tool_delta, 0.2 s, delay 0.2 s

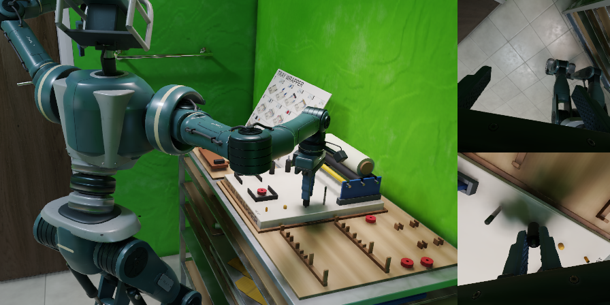R 228 558 1107, 0 100 0, -48 0 -88, 16. L -498 312 1720, 0 100 0, 86 0 -52, 110. Base. Camera 640, 1 37 93, 100 -3 0

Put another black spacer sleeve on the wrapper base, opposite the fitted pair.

R500500508500500500493 L500500500 B500500500
